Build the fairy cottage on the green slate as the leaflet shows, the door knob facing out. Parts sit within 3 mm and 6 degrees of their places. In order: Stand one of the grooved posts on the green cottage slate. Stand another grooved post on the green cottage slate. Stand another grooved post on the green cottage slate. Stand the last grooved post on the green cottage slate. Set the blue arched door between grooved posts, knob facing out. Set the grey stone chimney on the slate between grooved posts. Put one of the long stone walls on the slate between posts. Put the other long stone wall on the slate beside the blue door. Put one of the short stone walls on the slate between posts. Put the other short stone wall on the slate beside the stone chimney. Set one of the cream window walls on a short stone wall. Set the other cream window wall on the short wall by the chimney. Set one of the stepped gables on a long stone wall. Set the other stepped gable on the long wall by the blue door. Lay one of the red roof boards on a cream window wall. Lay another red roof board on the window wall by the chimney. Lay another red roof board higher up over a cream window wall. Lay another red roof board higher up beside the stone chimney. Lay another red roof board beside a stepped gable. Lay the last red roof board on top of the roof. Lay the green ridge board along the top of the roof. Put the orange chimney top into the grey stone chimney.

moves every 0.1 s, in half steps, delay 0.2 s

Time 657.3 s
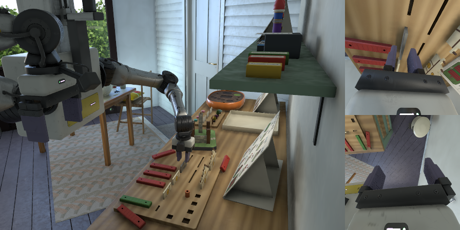C520 R442548372500600500473500404094e362505357 L509655530500600500593500464028e490579604

L500532500e503510491
L500522500e504504492
L501510502
L501504502
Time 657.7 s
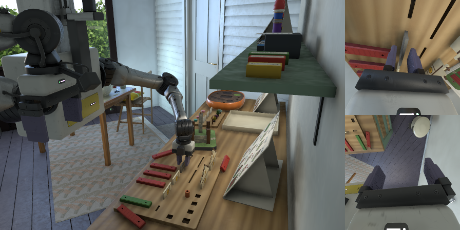C520 R442548372500600500473500404094e362505357 L509662530499600500593500464028e491581602

hold
hold
L500500500500500500472
hold
